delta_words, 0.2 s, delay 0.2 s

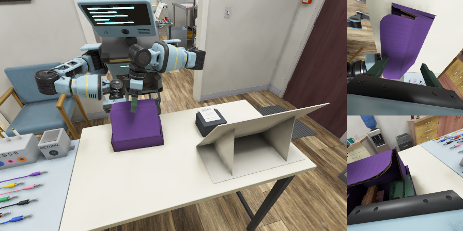R -286 522 606, 12 36 -93, -99 5 -11, 2. L -183 424 613, -24 96 -15, 16 -12 -98, 86. Base. Camera 618, -2 62 78, 100 2 0

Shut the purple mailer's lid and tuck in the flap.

R near 1 tipaway 0 close 2 L right 2 down 46 near 10 tipaway 12 tipleft 2 close 19 B500500500
